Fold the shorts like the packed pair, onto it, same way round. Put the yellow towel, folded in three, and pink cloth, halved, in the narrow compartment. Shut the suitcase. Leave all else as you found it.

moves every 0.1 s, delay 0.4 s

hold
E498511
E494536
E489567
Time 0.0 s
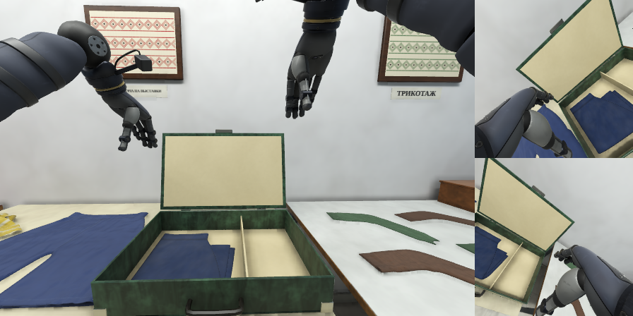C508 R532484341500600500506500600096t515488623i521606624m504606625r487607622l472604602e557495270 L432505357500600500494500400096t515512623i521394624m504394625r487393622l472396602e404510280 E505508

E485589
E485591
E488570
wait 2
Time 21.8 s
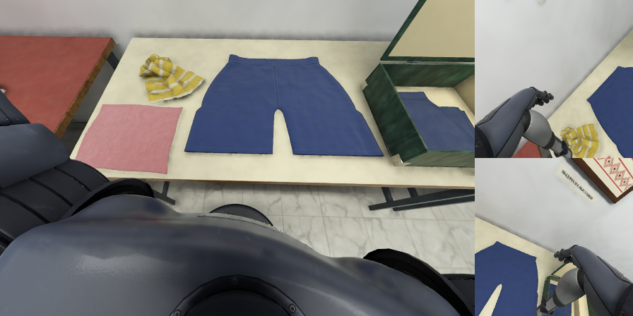C565 R553465341500600500526500597096t515488623i521606624m504606625r487607622l472604602e564475267 L459485377500600500474500403096t515512623i521394624m504394625r487393622l472396602e417490307 E515565

hold
hold
hold
hold
B500500500 E499494
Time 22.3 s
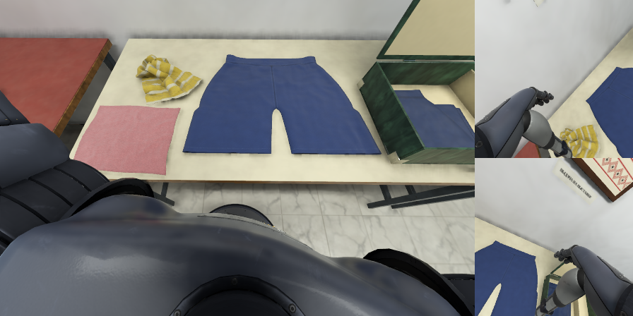C565 R553465341500600500526500597096t515488623i521606624m504606625r487607622l472604602e564475267 L459485377500600500474500403096t515512623i521394624m504394625r487393622l472396602e416491307 E515565

E494474
E487447
E482427
E482429
E487451
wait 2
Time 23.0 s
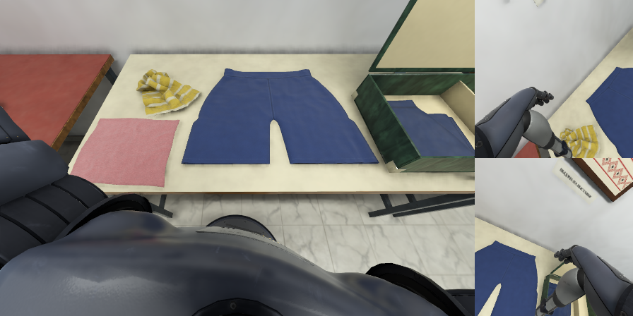C560 R550466341500600500523500597096t515488623i521606624m504606625r487607622l472604602e563477267 L455486374500600500477500403096t515512623i521394624m504394625r487393622l472396602e415492304 E514560

hold
hold
hold
hold
hold
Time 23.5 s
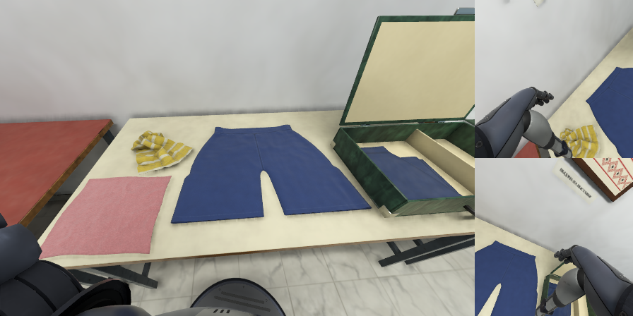C545 R543470340500600500516500599096t515488623i521606624m504606625r487607622l472604602e561481268 L446491367500600500484500401096t515512623i521394624m504394625r487393622l472396602e410496294 E510545

R499501501
R496504503499499501500
R491509507498497503500
R486514510498496505500
R481519513497496507500
R476524514495495509500
R470528514494493511500
R465531513493493513500
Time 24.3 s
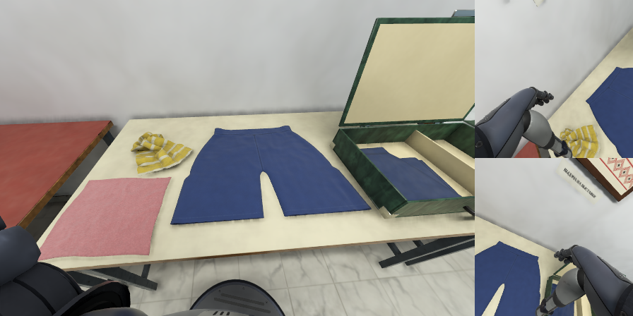C545 R540473342497600498513502599096t515488623i521606624m504606625r487607622l472604602e561482269 L446491367500600500484500401096t515512623i521394624m504394625r487393622l472396602e410496294 E510545

R462533511491493515500
R458535508489492517500
R454535504487492519500
R451534498485493522500
R449531491482493524500
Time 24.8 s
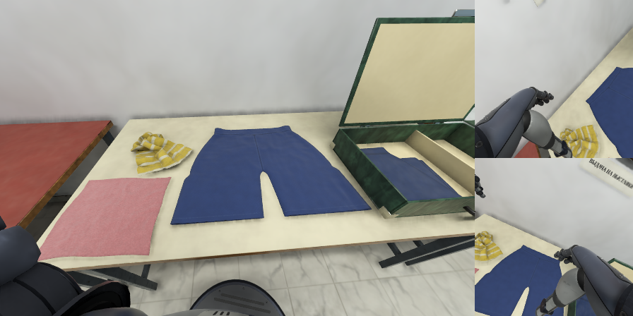C545 R525486348481597487502513599096t515488623i521606624m504606625r487607622l472604602e564487276 L446491367500600500484500401096t515512623i521394624m504394625r487393622l472396602e410496293 E510545

R450526485479493525500
R453520479476494526500
R457512474473495527500
R463503470469495527500e512542522
R471494468465495527500e511547521
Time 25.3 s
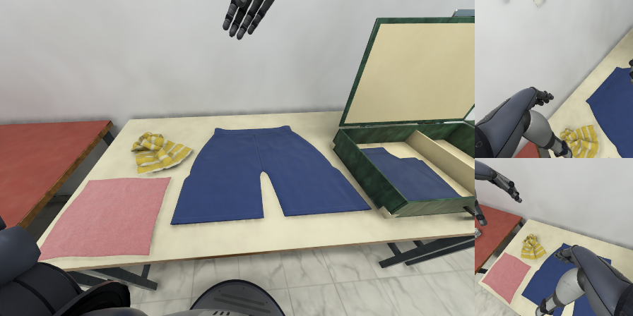C545 R495505346449573455476539589096t515488623i521606624m504606625r487607622l472604602e568500289 L446491367500600500484500401096t515512623i521394624m504394625r487393622l472396602e410496293 E510545

R482486469462494526500e511549518
R493479472460493525500e510551515
R505473476458492524500e511554511
R516469482455491523500e510555508
R525468491451490522500e509559504
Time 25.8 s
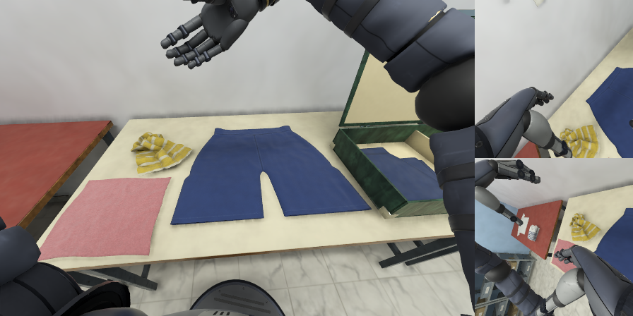C545 R476506331434514427446560560096t515488623i521606624m504606625r487607622l472604602e573521301 L446491367500600500484500401096t515512623i521394624m504394625r487393622l472396602e410496293 E510545

R527473503446489519500
R517485516445490513500
R499499526449493506500
R481514530454497500500e498520498
R467528531458500494500
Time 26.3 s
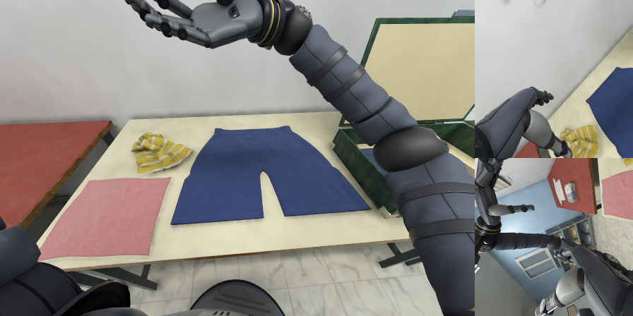C545 R482486321460423450414550491096t515488623i521606624m504606625r487607622l472604602e579549306 L446491367500600500484500401096t515512623i521394624m504394625r487393622l472396602e410496294 E510545

R461540529461502489500
R460550527463504486500
R462559524465507484500
R466567519467508483500
R472573514468509481500
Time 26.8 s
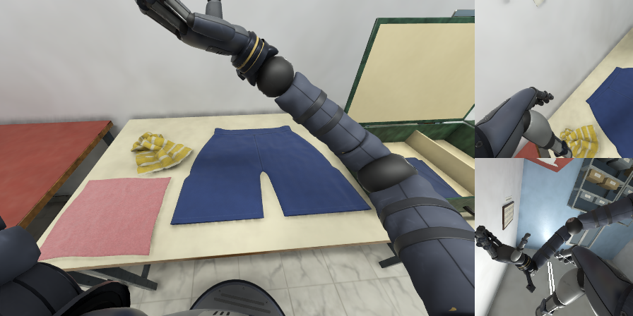C545 R475492339464411529414520453096t515488623i521606624m504606625r487607622l472604602e579565305 L446491367500600500484500401096t515512623i521394624m504394625r487393622l472396602e410496294 E510545

R480577510469510480500e496493502
R488578504470511480500e494496502
R495579499470511481500e494495502
R502576493470512482500e494493502
R507573487467513483500e490491503
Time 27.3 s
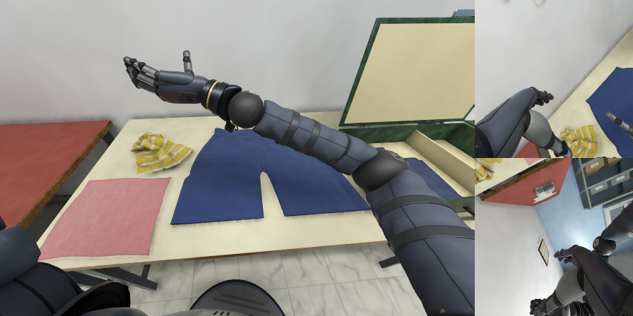C545 R456529352451461578413518454096t515488623i521606624m504606625r487607622l472604602e575564306 L446491367500600500484500401096t515512623i521394624m504394625r487393622l472396602e410496293 E510545

R509568479463514485500e489492503
R509558472461515489500e487493503
R506543466461516493500e485492503
R502529465463515497500e487495502
R497516466467514500500e487494502
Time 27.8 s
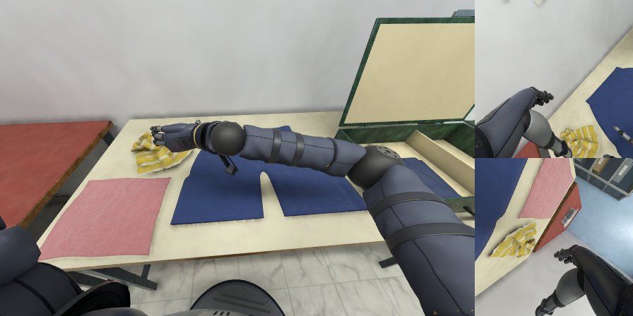C545 R456570350465520592411523461096t515488623i521606624m504606625r487607622l472604602e571562307 L446491367500600500484500401096t515512623i521394624m504394625r487393622l472396602e410496294 E510545

R495509467470513501500e487494502
R493503468472512501500e490498501
R493497471475511502500e489496501
R492496473478509502500e491496501
R493495476480508501500e492498500 Le500500500
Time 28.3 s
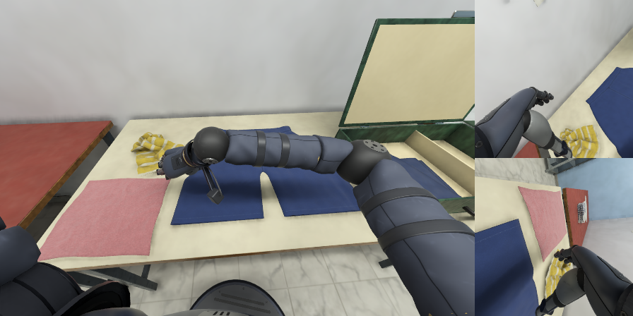C545 R460594331493579561404511475096t515488623i521606624m504606625r487607622l472604602e564559309 L446491367500600500484500401096t515512623i521394624m504394625r487393622l472396602e410497294 E510545

R494493480483507501500e494499500
R495495483486506500500e495500500
R496496486489505500500e495500500
R497496490492503500500e497499500
R498497493494502500500e498499500
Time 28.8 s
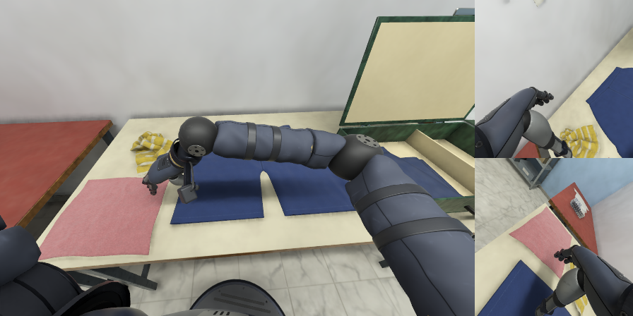C545 R456593314499598520400501492096t515488623i521606624m504606625r487607622l472604602e559557309 L446490367500600500484500401096t515512623i521394624m504394625r487393622l472396602e411496293 E510545

Re499500500
R500499499
hold
hold
R500501500t500502501i500498501m500498500r500498500l500499501e501497500 L504513509501504501500t500498501i500502501m500502500r500502500l500501501
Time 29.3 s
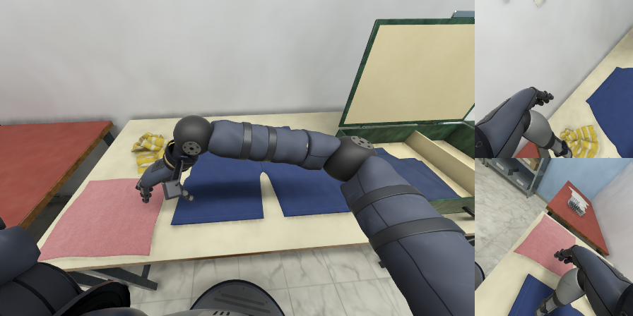C545 R454592306500600500400500500096t515488623i521606624m504606625r487607622l472604602e557558309 L446492367500600500484500401096t515512623i521394624m504394625r487393622l472396602e410497293 E510545

R500502500t500506502i500497501r500496500l500497502e502493500 L508526517501508502500t500494502i500503501r500505500l500503502e496515510
R500503501t500503501m500497500r500497500l500498501e502492500 L510532521501509502500t500498501m500503500r500503500l500502501e497518512
R501504501t500507502i500493502m500496500r500496500l500497502e502492500 L510532521501509502500t500493502i500507502m500504501r500504500l500503502e497516511
R500502500t500516503i500489502m500494500r500497500e502493501 L510530520502509502500t500484503i500511502m500506500
R500503499t500503500i500496500m500495500r500495500l500498501e501493500 L509530518502509503500t500496500i500504500r500505500l500502501
R500503500t500502500i500501500m500499500r500497500e501493500 L509530518502509503500m500503500r500503500
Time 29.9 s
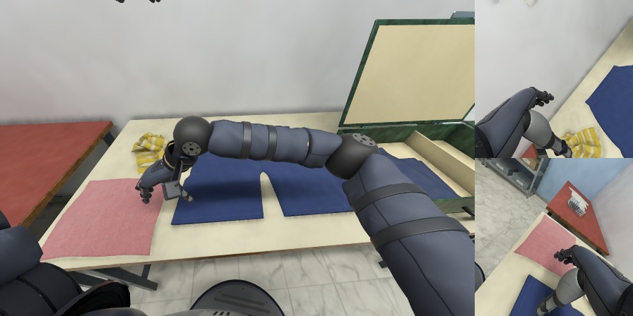C545 R454593306500600500400500500096t515490624i521604625m504605625r488604622l472603603e557556309 L447497371498600501478501402096t515510624i521396625m504395625r488396622l472397603e408500296 E510545

R500503500t500510500i500496500m500496500r500496500l500497501e501494500 L509531518502509502500t500499500i500499500r500504500l500503501
R500503500t500499499i500499499m500499500e500497500 L509531518501509502500t500502499i500501499m500503500l500501500
R500503500t500507501i500496500m500496500r500496500l500497501e500500500 L508530517501509502500t500494501i500503501m500502500r500504500l500503502
R501504500t500493498i500504499m500497500l500498501e501502500 L509529516502510502500t500481501i500510501m500506500
R501503500t500499500i500501500m500499500r500496500l500497502e501501500 L509529515502510502500t500499499i500503499r500504500l500504502
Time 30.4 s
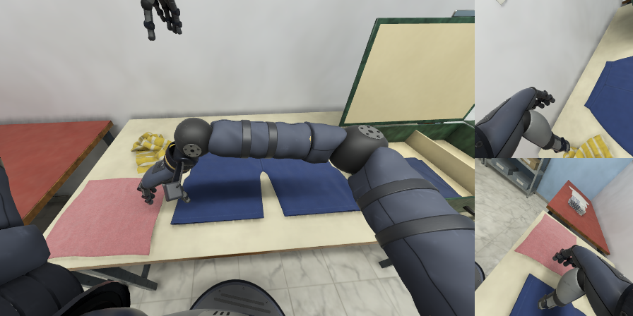C545 R454594306500600500400500500084t515500626i521598626m504599625r488598622l472599605e558551309 L453515383493600505460502409084t515502625i521403626m504402626r488402622l472401605e407507302 E510545

R500503500t500512499i500493500m500496500e501500500 L509529515502509502500i500499499m500504500
R500504500t500500499i500498499m500495500r500496500l500496502 L508529514502509502500t500508498i500498499m500504500r500504500l500504502
R500504500t500498499i500499499m500495500 L508529513501509503500t500500499i500501500m500501500
R500503500t500497499i500498499m500495500r500496500l501496501 L508529513501509503500t500487500i500508500m500504499r500504500l501504501
R500503500i500495500 L508529513502509502500t500497500i500501500m500503500r500503500
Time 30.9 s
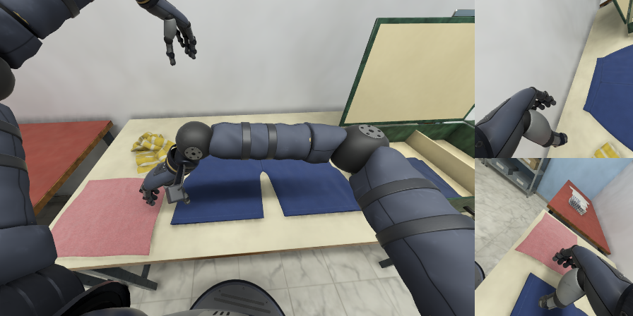C545 R454596306500600500400500500078t515502625i521595626m504595625r488593622l472595607e558551309 L457530391491599508445502416065t515489626i521411627m504407626r488406622l472405607e407515307 E510545

R500503499t500504500i500497500m500499500r500496500l500497500 L507529511502509502500t500497500i500503500m500505500r500504500l500502500
R500504499t501519499i500490500m500494499r500497500l500498500 L507529510502509502500t500497500m500501500r500503500
R500504499t500502500i500498500m500499500r500496500l500497500 L508528510502509502500t500487499i500506500m500502500r500504500l499500499
R500504500t500511499i500492500m500495500 L508528509502508502500t500499500i500503500m500503500l499498499e505511507
R500504500t499495500i500499500r500497500l500498500 L507529509502507501500t500497500i500502500r500503500l499499498e503511505
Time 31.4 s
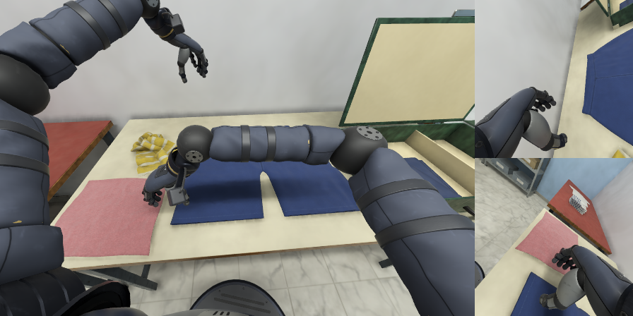C545 R454598306500600500400500500066t515506624i521588625m504587625r488588622l473589609e558552309 L461548400488598513430501428063t515490625i521412626m504413625r488412621l474414610e409523313 E510545

R500504500i500499500 L507528508502506501500t500505500i500502500m500503500l499498499
R500503500t500496500i500501500m500498500r500498500l500498500 L506528508502506501500t500502500i500503500m500503500r500502500l499497498
R501503500i500499500 L506528508502507501500t500498500i500501500m500501500l500500499
R501504500i500499500m499500500r500498500l500498500 L507528508502507501500t500499500i500502500m500503500r500502500
R500504500t500505500i500497500m500499500 L507527508502506501500t500496500i500502500m500501500l500503500
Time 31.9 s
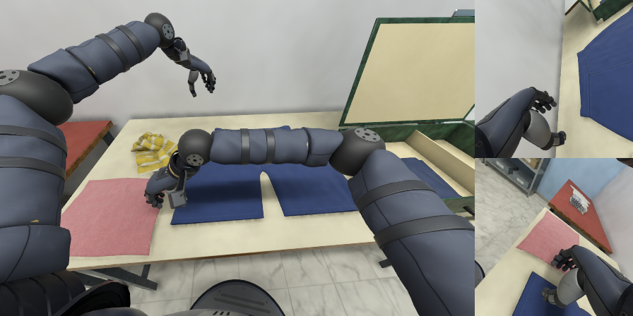C545 R454600306500600500400500500050t515517624i521580625m504583625r488583622l473585609e558553309 L465562405487597518421501439054t515485624i521417626m504416625r488417622l473417611e411530317 E510545

R500504500t500502500m500497500r500497500l500498500 L506527507502506501500t500491499i500506499m500503499r500503500l500503500
R500504499t500507500i500496500m500498500 L506527507502507501500t500498500i500501500m500501500
R500504499t500501500i500498500m500497500r500497500l500498500 L506527506503507501500t500493499i500504499m500504499r500503500l500503500e506514505
R500504500t500504500i500498500m500499500 L506527505503506501500t500504500i500501500m500502500e506511505
R500504500t500509499i500495500m500497500r500498500l500497500 L506527505502506501500t500502500i500502500m500503500r500502500l500502500
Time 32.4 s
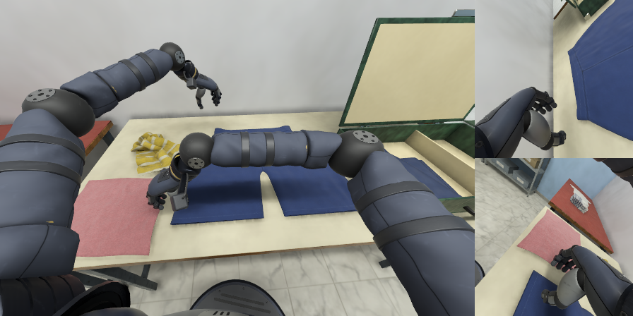C545 R454602306500600500400500500052t515514624i521580625m504581625r488581622l473582609e558554309 L468578409487596523414500449050t515485624i521420626m504420625r488419622l473417609e414539320 E510545

R500505500t500501500i500499500m500499500l500498500 L506526505502507501500
R500505500t500505500i500496500m500497500r500498500l500497500 L506526504502507501500t500500501i500502500m500502500r500502500l500502500
R500504500t500496500i500501500 L505526503502506501500t500495500i500502500m499500500
R500504500t500497500l500499500 L504524503502506501500t500499500i500501500m500501500
Ri500501500 L503515502
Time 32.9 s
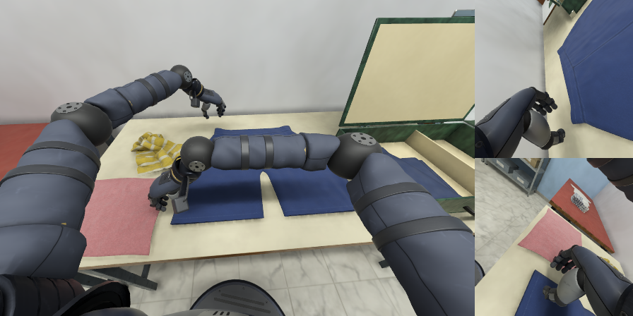C545 R454604306500600500400500500038t515523624i521574625m504577625r488577622l473579609e558556309 L472594413488595529408500462043t515482624i521424625m504424625r488423622l473421609e418547322 E510545

hold
hold
hold
hold
R500506500 L499507500501500499500
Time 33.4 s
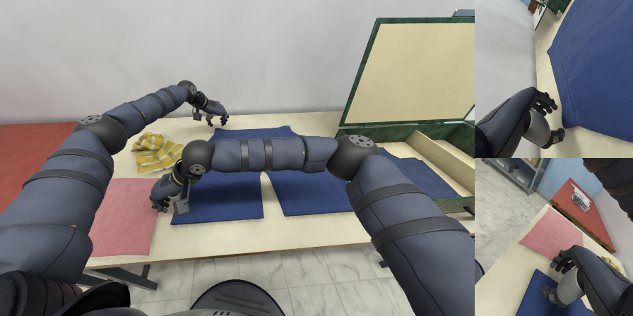C545 R454607306500600500400500500040t515520624i521574625m504574625r488575622l473577609e558557309 L474605415490594533404500471040t515480624i521426625m504425625r488425622l472423609e422555324 E510545

R501511500500500499500 L499513501501500497500
R501513499500500498500 L499515501501500496500
R500512500500500498500 L499513501501500497500
R500510500500500498500 L499511501501500497500
R500508500e498509499 L499510501501500497500
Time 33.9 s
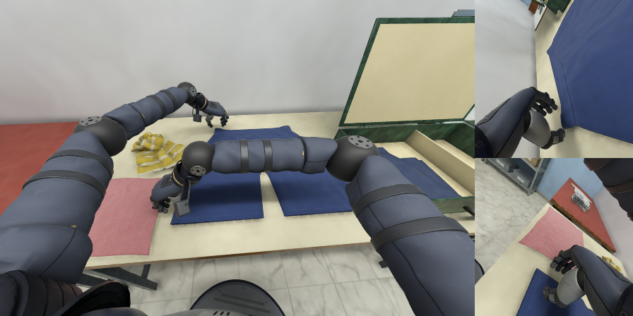C545 R454608306500600500400500500040t515519624i521574625m504574625r488575622l473577609e558557309 L474607415491594533404501471040t515481624i521426625m504426625r488425622l472423609e421556324 E510545

R500508500500500499500e497511499 L500508500501500497500
R500507500500500498500e498510499 L500507500501500497500
R500505500e498508499 L500506500
R500504499e500505499 L500504499500500499500
R501503499e500501500 L501503499
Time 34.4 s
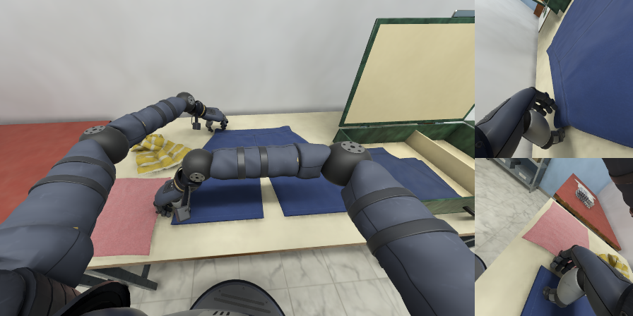C545 R454614306503600500400503500040t515519624i521574625m504574625r488575622l473577609e556561309 L474613416496594535405507471040t515481624i521426625m504426625r488425622l472423609e420562323 E510545

R501503500 L500503500
L500503500
hold
hold
Rr500497500l500498500 Lm500499500r500503500l500503500
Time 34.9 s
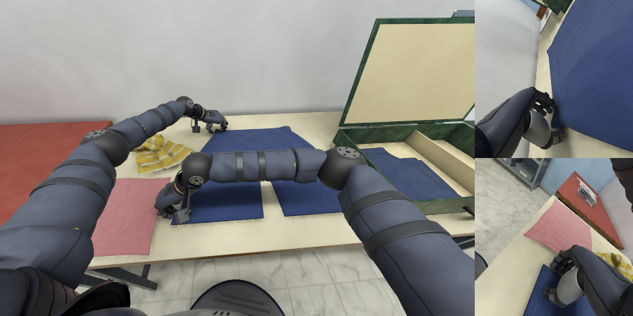C545 R454616306505600500400505500040t515519624i521574625m504574625r488575622l473577609e556564309 L474616416499593536405511471040t514481624i521426625m504426625r488425622l472423609e420564323 E510545

Rt500505500i500498500m500499500r500494500l500494500 Lt502495500i500503500m500501500r500506500l500506500
Rt501511498i500494499m500497499 L500502500t502487498i500507499m500503500
Rt501517497i500491499m500496499 Lt503479496i500511498m500505499
Rt500497500i501500500m500499500r500503500l500503500 Lt501503500i500499500m500501500r500497500l500497500
Rt499495502i500501501r500498500l500499500 Lt500505502i500499501r500502500l500502500
Rt500499501i500499500m500499501r500496500l500497500 Lt499503501i500501500m500501500r500505500l500505500
Rt501509499i500496500m500497500 L499500501t501493499i500505499m500503500
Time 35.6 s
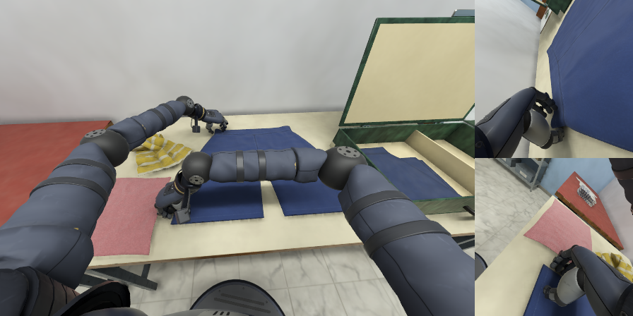C545 R454616306505600500400505500035t515524624i521573625m504573625r488570622l472572609e556564309 L474616416499593536405510471034t514477624i521428625m504426625r488430622l472428609e420564323 E510545

Rt501515496i500493498m500495499l500497500 Lt501488497i500507498m500504499
Rt501514496i500492498m500495499r500498500l500497500 Lt502483495i500510498m500505499
Rm500496499r500497500l500497500 Lt500493499i500505500m500503500r500501500l500501500
R500500500t501508497i500495499m500496499l500497500 Lt500501501i500501501r500502500l500503500
Rt500505499m500497500r500497500 Lt499504502i500500501m500501501r500504500l500504500
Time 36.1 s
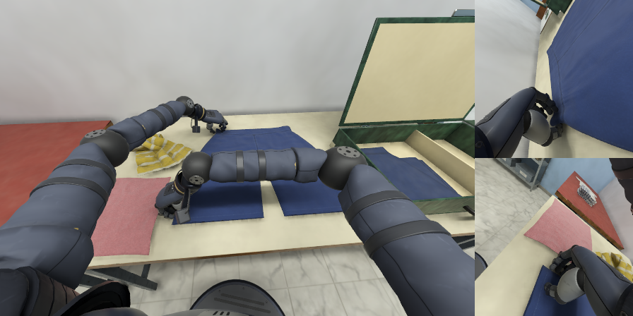C545 R454616306505600500400505500025t516529624i521568625m504571625r488567622l472569609e556564309 L474616416499593536405510471024t515470623i521433625m504430625r488434622l472432609e420564323 E510545

Rt501510496i499493498m500496499l500498500 Lt500502501i500501500m500502500l500504500
Rt501509497r500498500l500498500 Lr500503500
Rt502513495i500490498m500495499r500498500l500497500 Lt500497499i500503499m500503499l500502500
Rt502511495r500498500 Lm500502500r500502500
Rt503518491i500486496m500494499r500497500l500497500 Lt500492498i500505499m500503500
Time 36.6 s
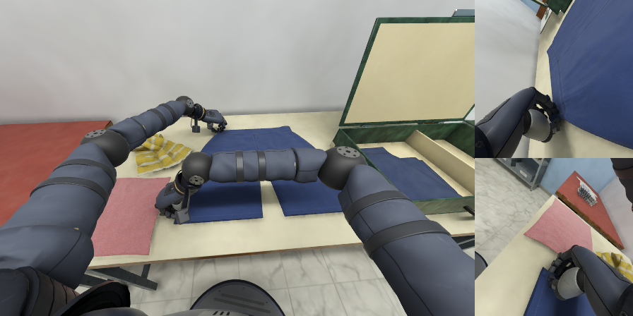C545 R454616306505600500400505500004t516543620i521560623m504564623r488563622l472565609e556564309 L474616416499593536405510471010t516462622i521439624m504434625r488437622l472435609e420564323 E510545

Rt502516492r500497500l500497500 Lt501492498
Rt502517492i499486495m500495499r500497500 Lt501491497i500506499m500503499r500501500l500501500
Rt502515493r500497500l500497500 Lt501491497i500507498m500504499r500502500l500502500
Rt503519490i498483493m501494498 Lt501490496l500502500
Rr500498500l501498500 Lr500502500l500502500
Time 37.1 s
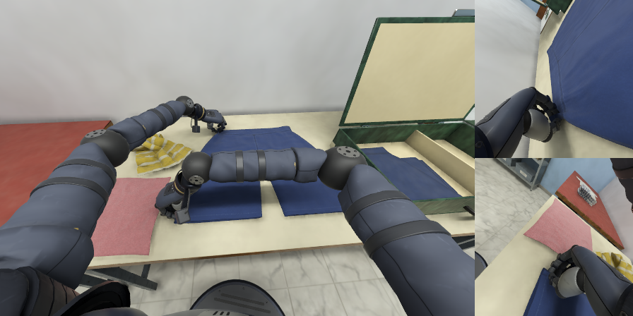C545 R454616306505600500400505500000t516547619i522558624m504559623r488560622l472562609e556564308 L474616416499593536405510471005t516459621i521442624m504437624r488441622l472438609e420564322 E510545

Rt504524486i498480491m501492497r500498500l501498500 Li499507498m500503499
Rt504525485i498479491
Ri497479491m500491497 Lt501489496i499508498l501501500
Rt504523485i493482492r500498500l500499500 Lm500503499r500501500
Rt504524485m500490496l500498500 Li500508497l500501500
Ri498480491m501489495 L500501500t502484493i500511496m500505499r500502500l500501500
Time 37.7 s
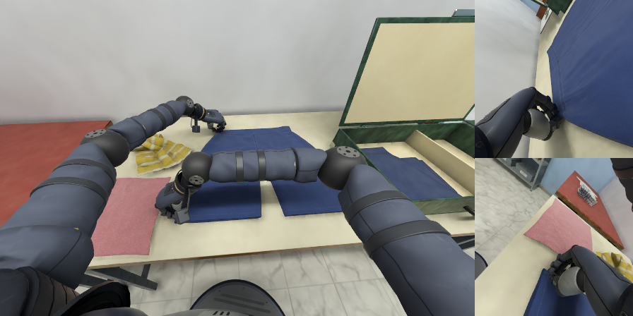C545 R454616306505600500400505500000t516549619i523558624m505557623r488555622l473557609e556564309 L474616416499593536405511471001t516458621i521442624m504440624r488443622l472441609e420564323 E510545

Rr500498500 Lt501488495i500509497m500504499l500501500
Ri501479490m502487494l500499500 Ll500501500
Rt508523485 Lt501485494i499510496l500501500
Rr500498499 Lt502481492i499513495m500505498
Rt508523485 Lt502477489i499515494m500506497
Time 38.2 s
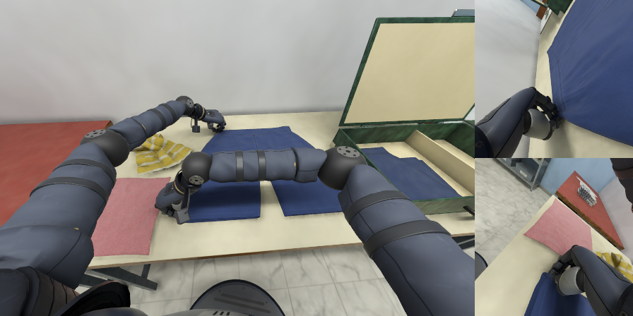C545 R454616306505600500400505500000t511553618i519555625m503559625r488554622l473555609e556564309 L474616416499593536405511471001t516458622i521443625m504441624r488444622l472442609e420564323 E510545

Lt503474486i499518493m500508497r499501500l500501500
Lt504470483i499520491m501509496
R501498500 L501499500t505467480i499523490m501510496r500501500
R502493500 L502495501r500501500l500501500e501492501
R502488500 L503491501t504469482i500522490e501492501
R503487499 L503490500t502475488i499518493m500507497r500501500l500501500e500496500
R503488499 L503490500t501483493i499514495m500505498r500501500l500501500e500494500
R503487501 L502490501t500486495i499513496m500504499e501494501
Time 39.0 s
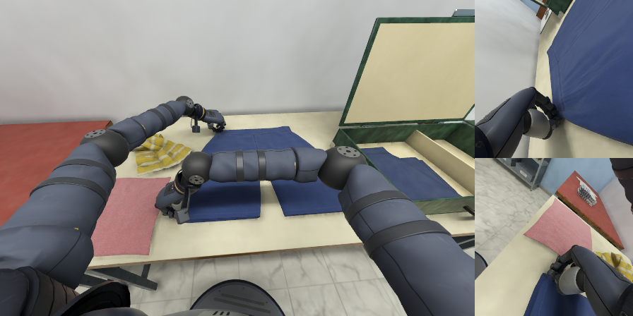C545 R454616306505600500400505500000t512553618i521554624m505559626r488552622l473554609e556564309 L474616416499593536405511471000t516457622i519442625m504443624r487446622l472444609e419564323 E510545

R503487501 L503490500t500485494m500505498r500501500l500501500
R503488500 L503490500r500501500
R503488499 L503490500l500501500
R503487500 L503491500r500501500
R503487500 L503491500
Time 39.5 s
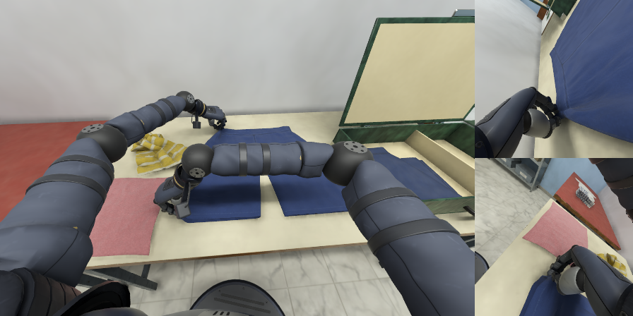C545 R456610306505600500400505500000t512553618i521554624m505559626r488552622l473554609e557560309 L475611416499593536405510471000t517457623i522442626m505443625r487448622l472446609e420560323 E510545

R503488500 L504491501
R502491500 L503492500
L501496500
R500499500
hold
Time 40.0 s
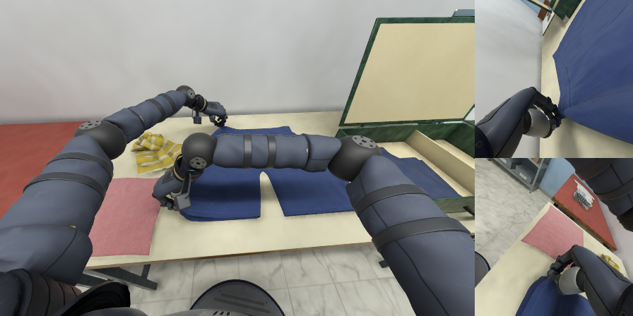C545 R458603307505600500400505500000t512553618i521554624m505559626r488552622l473554609e559557309 L477606416499593536405510471000t517458623i522443626m504443625r487449622l472447609e420558323 E510545

hold
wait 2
R501486500500500501500 L499497499501499500500
R502473501500500503500e506474500 L499493499e496498500
R506469502500500504500e511478499 L501488499502498499500e494492498
R510471501500500504500e514493499 L505485499502497499500
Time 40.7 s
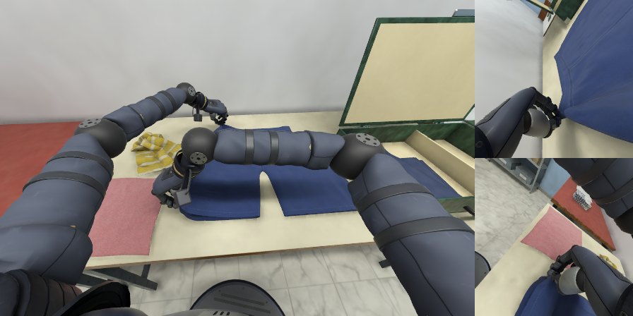C545 R458600307505600500400505500000t512553618i521554624m505559626r488552622l473554609e559556309 L478604416499593536405510471000t517458623i522443626m504443625r487449622l472447609e421557323 E510545

R514472500500500504500e518495498 L507483500502497499500
R516471501500500505500 L510482500503497499500
R519468501500500505500 L511481500503497500500
R522465501500500506500 L513479500503497500500
R525467501500500506500 L515480500503496499500
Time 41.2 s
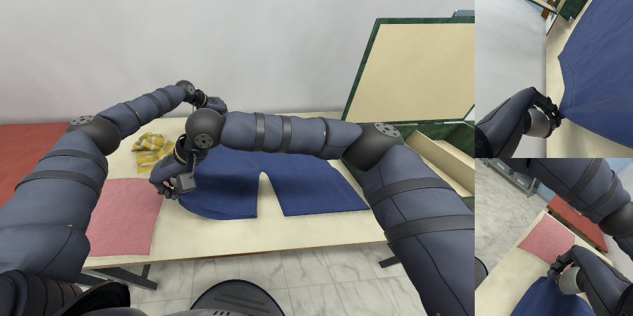C545 R461589307500600500400500500000t512553618i521554624m505559626r488552622l473554609e564550309 L478600416499593538406512468000t517458623i522443626m504443625r487449622l472447609e419554323 E510545

R527469502500500506500 L516481501503496499500
R529471502500500506500 L517483501503496499500
R530473502500500506500 L518484501503496500500
R532475502500500506500e529500488 L520484501503496500500
R534476502500500505500e531500486 L520485501503496499500
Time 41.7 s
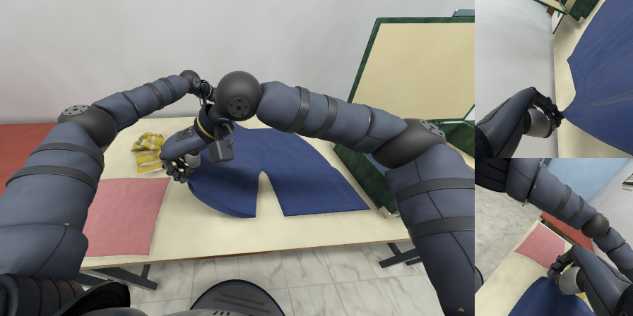C545 R471571308490599500401490500000t512553618i521553624m505559626r488552622l473554609e577546307 L485589416498590543408515463000t517458623i522443626m504444624r487449622l472447609e419548323 E510545

R535478502500500505500e530503485 L521487500504497499500
R536480502499500506500 L521488501504497500500
R537482503499500506500 L522489501503496500500e518487502
R538485503500500506500 L524491501503496500500e520488502
R539487503500500506500 L524492501503496500500e521492502
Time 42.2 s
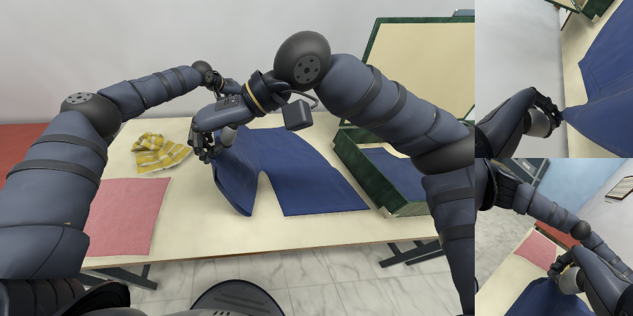C545 R488556310478598501402478500000t512553618i521553624m505559626r488552622l473554609e593546300 L495580417495588547412518457000t516457623i522443626m504445624r487449622l472447609e425542324 E510545

R540489503500500505500 L524494501503496499500e521493501
R538492503500500505500 L522495502503496499500
R535494502500500505500 L521496501503496500500
R530496502500500504500 L518497501503497500500
R525498502500500503500 L515498501502498500500
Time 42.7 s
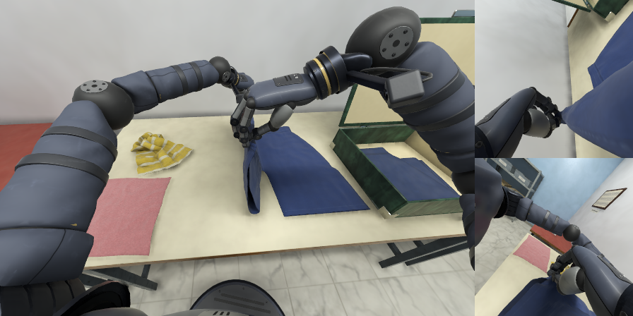C545 R508547311467594500406467500000t512553618i521553624m505560626r488552622l473554609e609552291 L507575418492585552415521452000t516457623i522443626m504445624r487449622l472447609e435537325 E510545

R518499501500500502500 L511500501501498500500
R512500501500499502500 L507500500501499500500
R507500500 L503500500
hold
L500500500
